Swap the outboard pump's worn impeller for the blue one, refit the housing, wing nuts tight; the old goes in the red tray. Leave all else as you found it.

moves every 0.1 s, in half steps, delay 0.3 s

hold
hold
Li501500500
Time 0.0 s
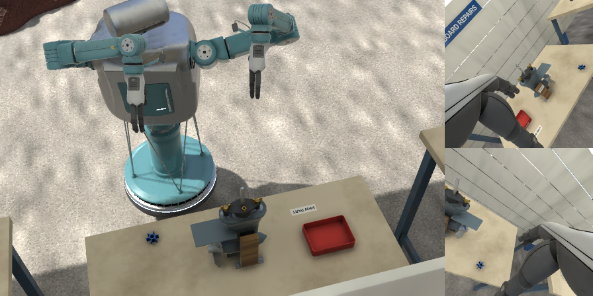C549 R425801552500600500494500400096t515488623i524605624m506606625e358774596 L515801587500600500506500600096t515512623i523394624m506394625e545801656

Li502500500m501500500
Li502500500m502500500
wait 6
Ri501500500
Ri502500500m501500500
Rm502500500
Rm502500500
hold
Ri501500500
hold
hold
R501494501e503506494 L500494503
R501478504e507510487 L500480503e501480504
R500460506e512506486 L501462504e500462508
R498448504497500500500e517498492 L501450504497500500500e498446513
R499446501e521494496 L500446503e495438515
R499454499e520488500 L499452499500500500500e497442511
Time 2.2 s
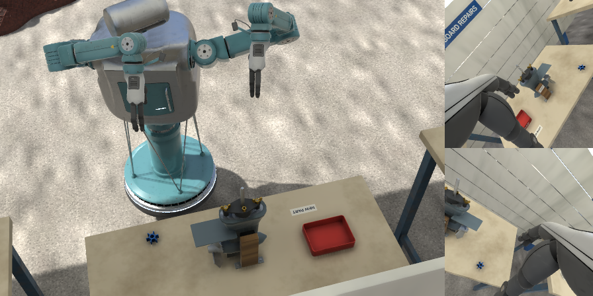C549 R425799553500600500494500400096t515488623i524605624m506606625e359775594 L515799587500600500506500600096t515512623i523394624m506394625e545799656

R500462497e516486502 L500460497e498448507
R500466497501500501500e518490502 L499462496e501452507
R500470497e518496499 L500468497e503458506
R500486494e517508495 L500484497e503474500
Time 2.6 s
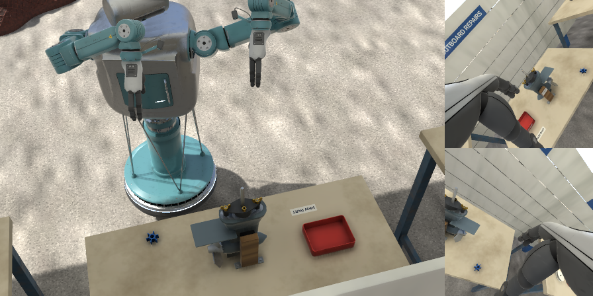C549 R425788553500600499494499400096t515488623i524605624m506606625e363773594 L516788588500600499506501600096t515512623i523394624m506394625e545787659

R500500494501500499500e511514495 L500498494e503492497
Re506510497 Le500500497
L500500500500500500500
hold
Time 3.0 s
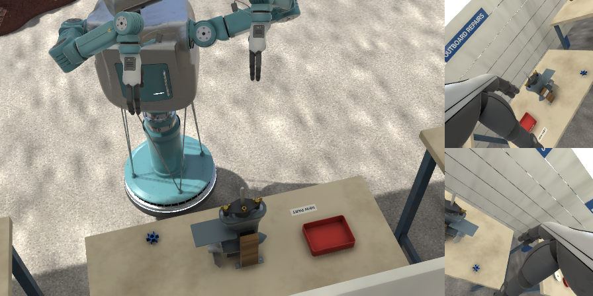C549 R425782553500600499494499400096t515488623i524605624m506606625e366772593 L516782587500600499506501600096t515512623i523394624m506394625e545779660

hold
B500501500
B502507501
B504517503
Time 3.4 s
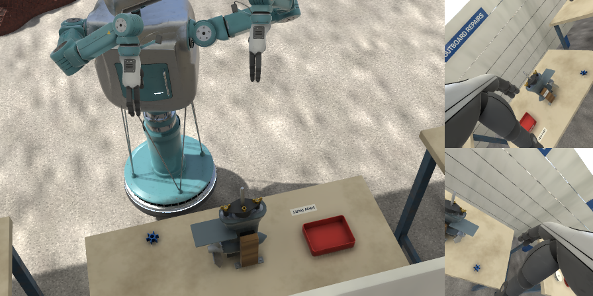C549 R425783552500600500494500400096t515488623i524605624m506606625e367774593 L515783587500600500506500600096t515512623i523394624m506394625e545779660

B507528504
B509538505
B511547507
L501500499 B513554508
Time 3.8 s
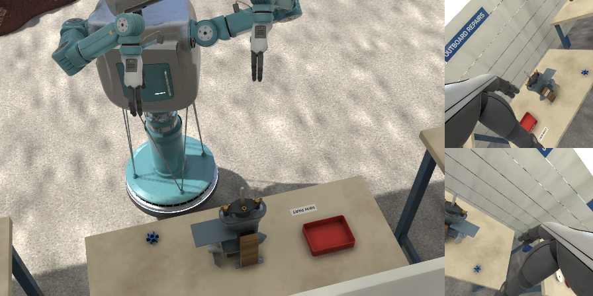C549 R428782551501600500495500400096t515488623i524605624m506606625e370774592 L518782586500600499505501600096t515512623i523394624m506394625e548779660

B514559508
B515562509
B515564510
B516565510
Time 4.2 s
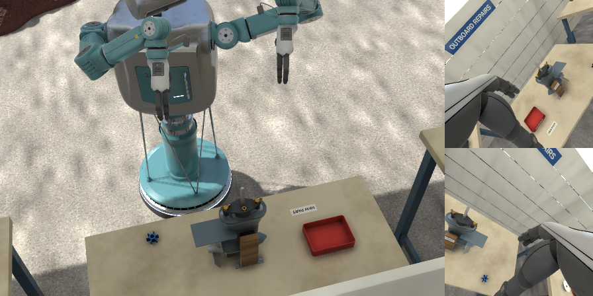C549 R450782546500600500497500400096t515488623i524605624m506606625e391774585 L540782582500600499503501600096t515512623i523394624m506394625e568779657

B515564509
B514560508
B513554508
B512547507
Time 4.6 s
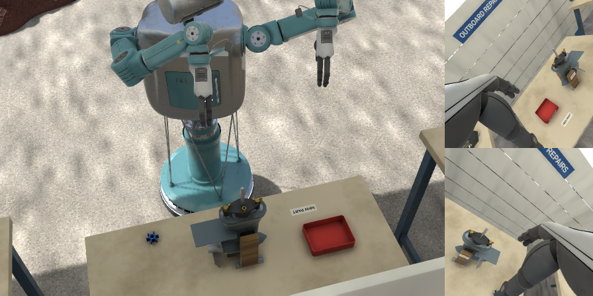C549 R481782539500600500499500400096t515488623i524605624m506606625e421774577 L570782578500600499500501600096t515512623i523394624m506394625e596779653

B510540506
B507531504
B504520503
B502509502
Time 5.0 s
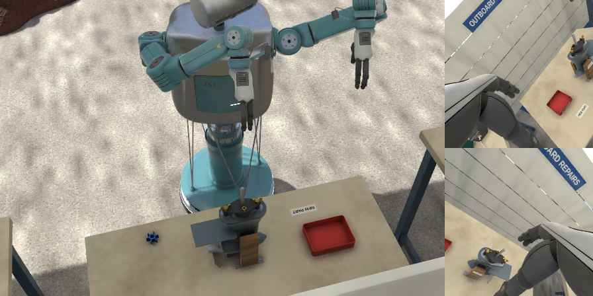C549 R511783533500600500502500400096t515488623i524605624m506606625e452774569 L599783574500600500498500600096t515512623i523394624m506394625e624779650

hold
hold
hold
hold
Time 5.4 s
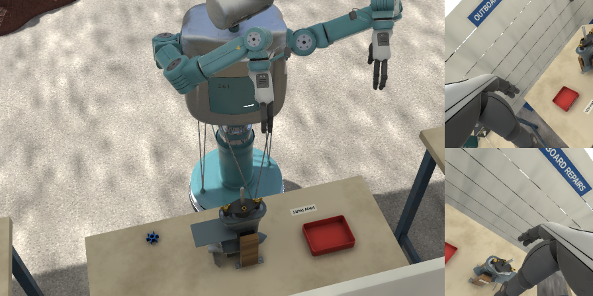C549 R520782532500600500503500400096t515488623i524605624m506606625e458774567 L607782574500600500497500600096t515512623i523394624m506394625e630779650

hold
hold
hold
L501502499
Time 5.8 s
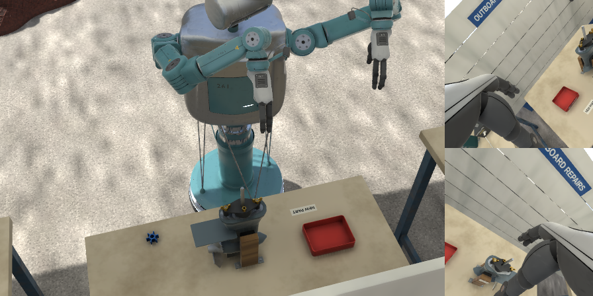C549 R520783532500600500503500400096t515488623i524605624m506606625e458774567 L607782574500600500497500600096t515512623i523394624m506394625e630779650

L504506493498498504500
L512512483497494511500
L516522471497492520500
L518532458497490525500e515548472
L514542445496488531500e514554459
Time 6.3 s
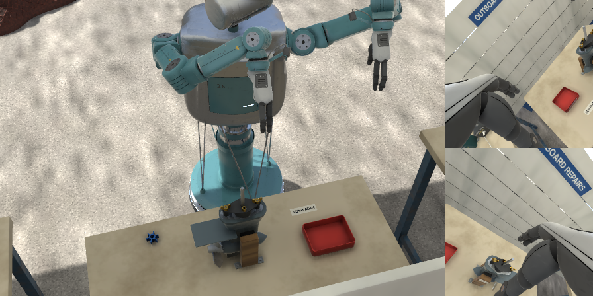C549 R520782532500600500503500400096t515488623i524605624m506606625e458774567 L607783573498600499496501600096t515512623i523394624m506394625e630780649

L505548429496488534500e514562445
L492552414498488532500e507566427
L471554400501492530500e502562412
L449554391504494527500e491550401
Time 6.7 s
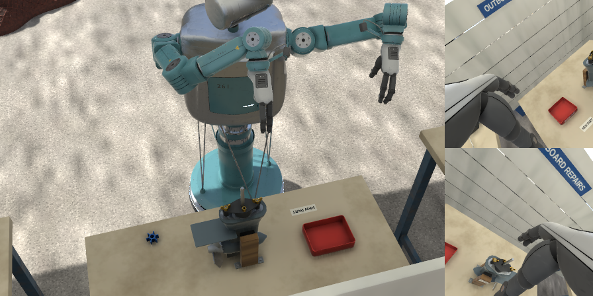C549 R520782532500600500503500400096t515488623i524605624m506606625e458774567 L610792561475597495487502599096t515512623i523394624m506394625e634793640

L428544386504496521500e480536392
L408536386504500516500e469524386
L392526390503502509500e460504389
L384516401501502501500e453488396
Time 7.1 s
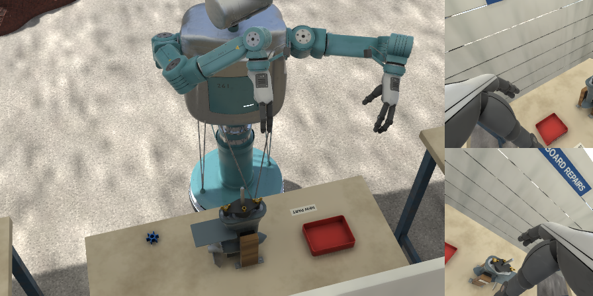C549 R520783532500600500503500400096t515488623i524605624m506606625e458773567 L601801542459591496483497598096t515512623i523394624m506394625e633802625

L382506414500502494500e447476404
L387502428497502489500e445468417
L400496441496500487500e449464435
L416494456493500487500e455466449
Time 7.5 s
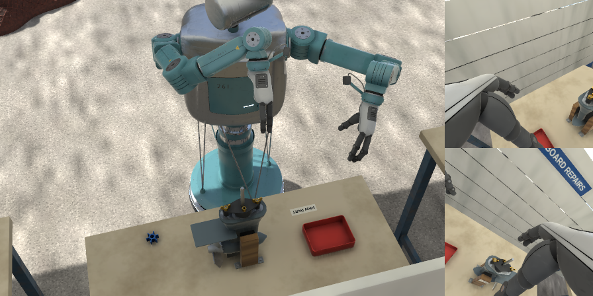C549 R520782532500600500503500400096t515488623i524605624m506606625e458774567 L576806518455589499485493599096t515512623i523394624m506394625e622802597

L433492467493500490500e461470459
L451496478495500491500e471478472
L472496485496500493500e482486484
L489496494e493490496
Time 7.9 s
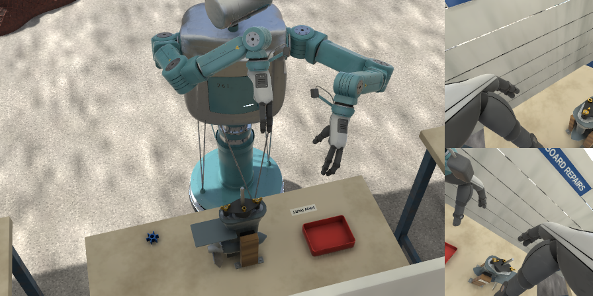C549 R520782532500600500503500400096t515488623i524605624m506606625e458773567 L558805508463593496485498599096t515512623i523394624m506394625e612795585

Le500498500
hold
hold
hold
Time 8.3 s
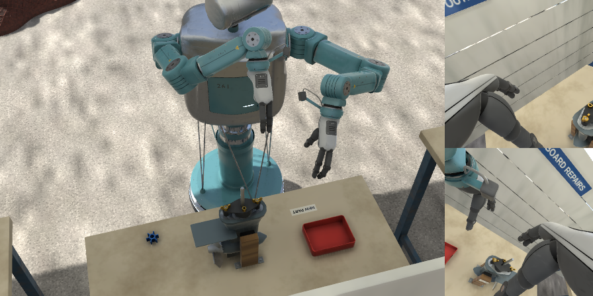C549 R520782532500600500503500400096t515488623i524605624m506606625e458774567 L554805506466594495485500599096t515512623i523394624m506394625e609793583

R490518487500498497500t500504501i500493501m500496500e475508491 Lt500496501i500507501m500504500
R481540471502494493500t500509501i500492501m500490500e450514482 Lt500491501i500508501m500510500
R469560453502492490500i500493501m500489500e427516478 Li501507501m500511500
R463572444502490487500t500506500i500495500m500495500e414520480 L496504498t500494500i501505500m500505500
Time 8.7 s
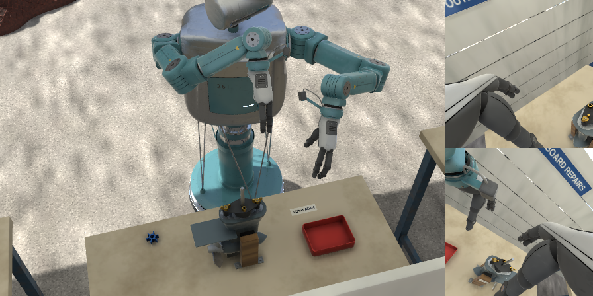C549 R520783532500600500503500400096t515488623i524605624m506606625e458774567 L554805506466594495485500599096t515512623i523395624m506394625e609793583

R460578441503488486500t500501500i500499500e418532481 L482516495t500499500i500501500
R460580441503488486500t500510501i500495500m500495500e425554483 L465532489t500490501i500505500m500505500
R459578440503488486500t500502500i500499500m500498500e437560486 L445548483t500498500i500501500m500502500
R459578440503488486500t500508501i500497501m500497500e445572489 L433562479t500492501i500503501m500503500
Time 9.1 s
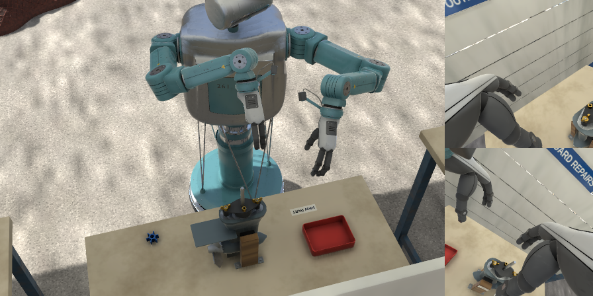C549 R513796522508600501509501400083t515498624i524595626m506596625e445777564 L554805506466594495485500599083t515503624i524405626m506404625e609793583

R460578441503488486500t500497500i500501500m500501500e454576492 L427568478t500503500i500499500m500499500
R460580441502488487500 L427568476
R460578441502490487500t500496499 L427566476t500504499
R460576441500490486500 L427566478
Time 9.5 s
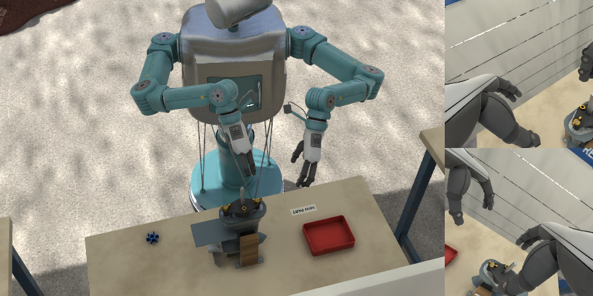C549 R505812510517598505518502402075t515503625i524593626m506593625e431789560 L542816503466594495485500599075t515497625i524407626m506407625e605796579

R460578441502488484500 L428568480
R462576442502490487500 L431564477
R469564453502492490500 L442554480
R478546466500494492500 L459538486
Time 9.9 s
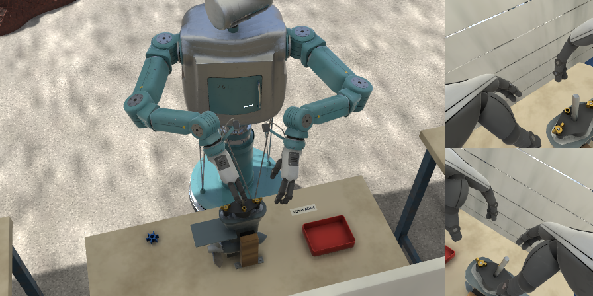C549 R497828498526596508527501404079t515500624i524594626m506594625e424803560 L527830498466594495485500599079t515500624i524406626m506406625e595802572

R489524483 L479520495
R497508494 L493506498
R500500500500500500500
hold
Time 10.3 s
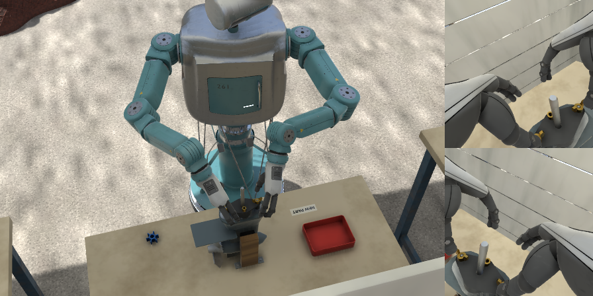C549 R492840489533594511532500405080t515499624i524594626m506594625e423811561 L516840494466594495485500599079t515501624i524406626m506406625e585808568

hold
R500512500 L500512500
R499522501 L500526503e503506503
R499530501 L500532503
R499526499 L499528501
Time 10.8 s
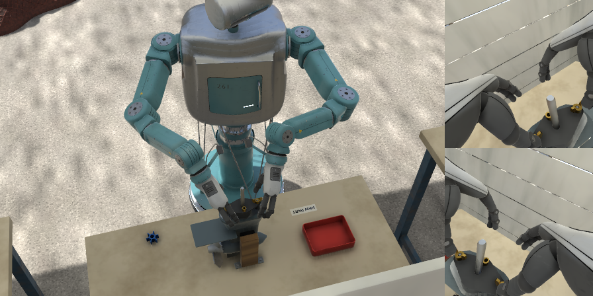C549 R492841489533594511532500405080t515499624i524594626m506594625e423812561 L515840494466594495485500599079t515501624i524406626m506406625e584808567

R497524497 L499524499
R496516496 L496516496
R494508494 L493508493
R492504491 L490502490
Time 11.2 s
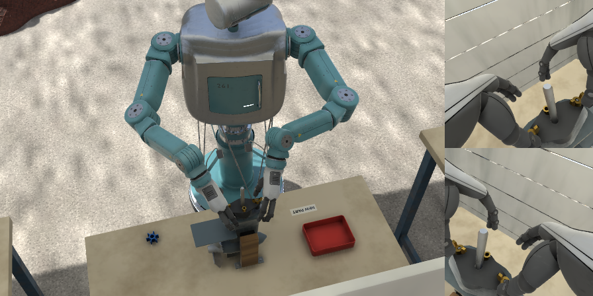C549 R491846489533594511532500405080t515499624i524594626m506594625e423814562 L515846495466594495485500599079t515501624i524406626m506406625e585810568

R490502487 L489500486
R489500483 L491500481
R495498480 L496500479
R501498477t498503501 L503498477t500498501
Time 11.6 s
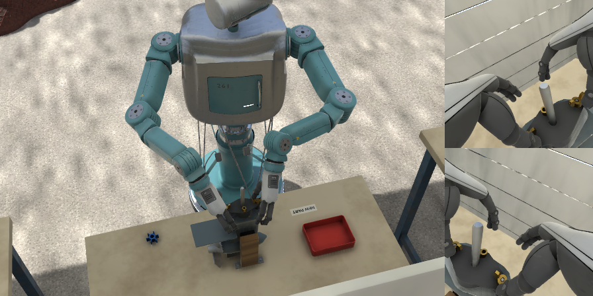C549 R490848487533594511532500405081t516498624i524594626m506594625e423815562 L514848493466594495485500599080t515501624i524406626m506406625e583811567

R506498478 L510498476t501496501
R512500480t498506501 L516500479t500494501
R516500485t499508501 L523500484t500492502
R523500489t500508501 L527502491t498491501
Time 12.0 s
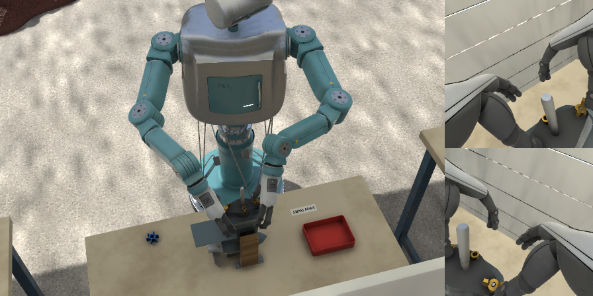C549 R489848483533594511532500405084t516495624i524594626m506594625e426814561 L513848489466594495485500599085t515506624i524406626m506406625e579811566

R526500495t501508501 L530502499t497492501
R525498503t502507501 L528502509500500500500t496494500
R524498510t504505501 L524502516t495497500
R519498517 L515500522t495500500
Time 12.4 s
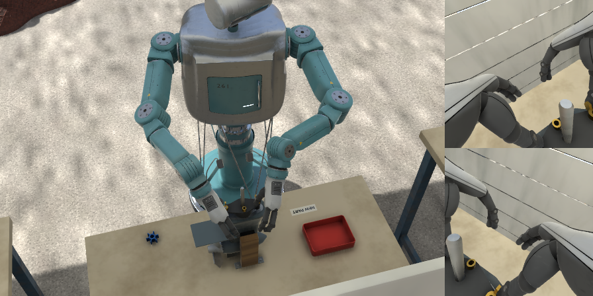C549 R492848481533594511532500405081t512499624i524594626m506594625e431813560 L517848487466594495485500599079t519500625i524406626m506406625e580811566

R514500520t505500500 L506500524t496503500
R507500521t505498500e479502501 L499500525t497505499
R498500521t504496500 L492500524t498507499e511496503
R492500521t504494500 L485500519t498509499
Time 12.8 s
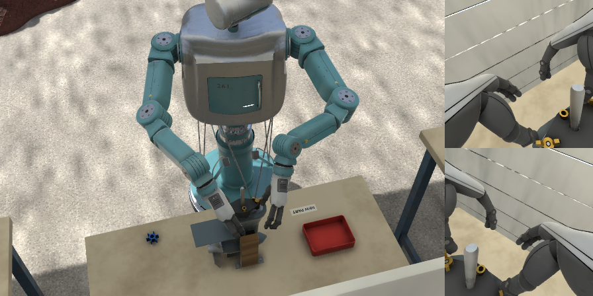C549 R497848484533594511533500405073t513506625i524594626m506594625e432813560 L521848491466594495484500599072t514493625i524406626m506406625e586812569

R488500520t503493499 L478498515t499509499
R483500517t502492499 L476498509t501508499
R477502511t500491499 L474500502t503507499
R474502505t498492499 L473500495t504507499
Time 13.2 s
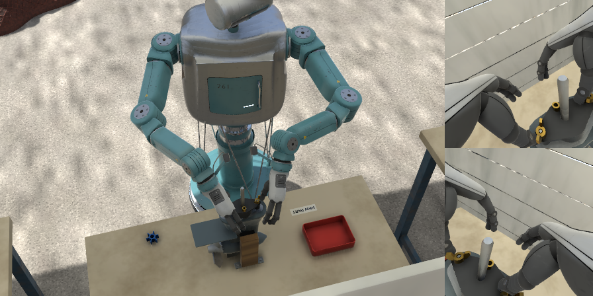C549 R496848487533594511532500405074t517505625i524594626m506594625e428814561 L519848494466594495484500599075t512496625i524406626m506406625e587811569

R475502497t496493499 L476500487t505505499
R476500490 L481498480t506503500
R478500482t494496499 L488498476t507500500
R481500480t494498499 L495498474t507498501
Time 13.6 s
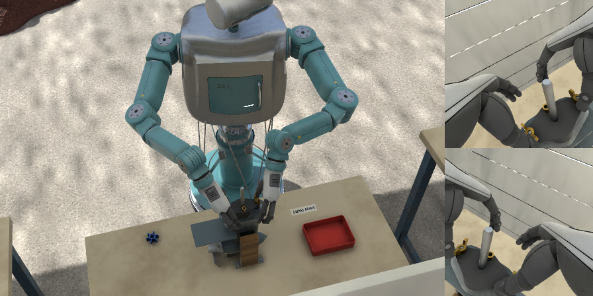C549 R492847489533594511532500405080t520499625i524594626m506594625e423815562 L515848494466594495485500599082t511504624i524406626m506406625e584811568

R489500477t493500499 L503498475t506496501
R498500474t494503500 L510498476t504495501
R505502476t496505500 L519498479t502493501
R510502479t498506500 L524498485t500493501
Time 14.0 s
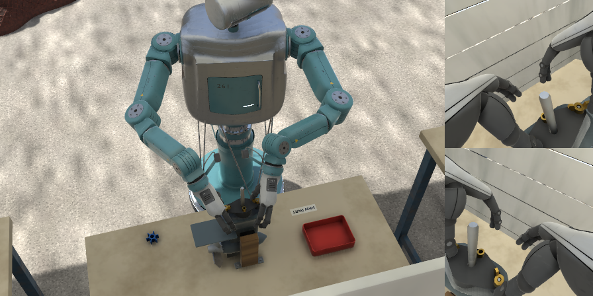C549 R489847486533594511532500405086t516493623i524594626m506594625e424814562 L513848490466594495485500599086t517507623i524406626m506406625e579811566

R516500485t498506501 L527498494t498493501
R520500489t500506501 L528500501t496493501
R523500495 L527502508t494494501
R525500501t503507501 L524502513t493495501
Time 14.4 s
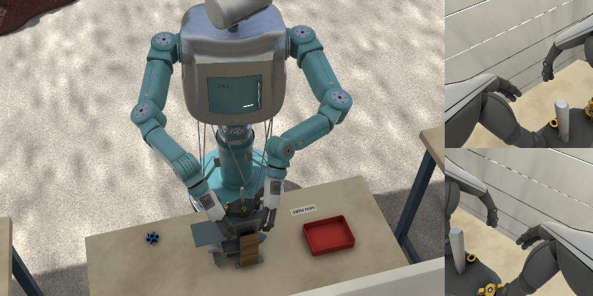C549 R490848482533594511532500405083t512496623i524594626m506594625e428813561 L516847487466594495485500599082t521503624i524406626m506406625e579811566

R524500508t504506501 L516502520t492498500e527496511
R521500513t505505501 L509502524t492501499
R516500520t506504501 L498500524t494504499
R511500523t506501501 L491500522t496506499
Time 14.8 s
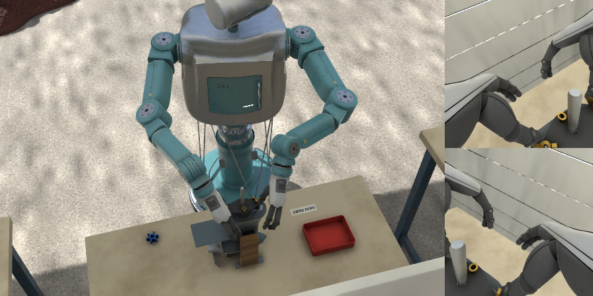C549 R494848481533594511532500405080t510499624i524594626m506594625e433812560 L520847489466594495484500599074t519495625i524406626m506406625e584811568

R502500523t507499501 L484500518t497508499
R494500522t505496500 L480500514t499509499
R490500521t504495500 L474500508t502509499
R485502519t503493499 L473498501t504508499
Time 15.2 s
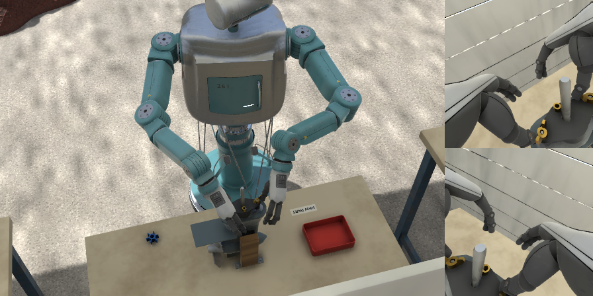C549 R497847485533594511533500405074t514506625i524594626m506594625e431813560 L520848494466594495484500599073t511494625i524406626m506406625e587811569

R480502514t501492499 L475498491t505507499
R476502506t499491499 L478498485t506505500
R475500499t497492499 L484498480t507503500
R475502494t495493499 L491498476t508500501
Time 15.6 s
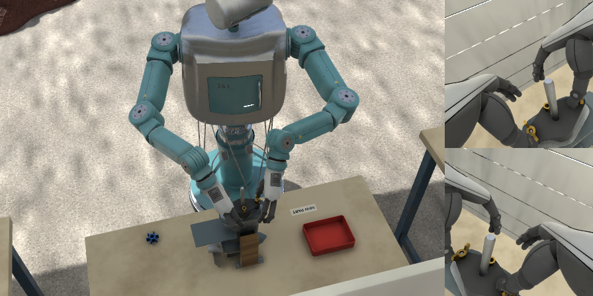C549 R495847488533594511532500405075t520505625i524594626m506594625e426815561 L515848495466594495485500599080t510501624i524406626m506406625e585811568

R478502485t494495498 L498498474t507498501
R479502481t493497499 L506496475t506496501
R488502478t493499499 L512496478t504493501
R494500476t494501500 L517498481t502492501
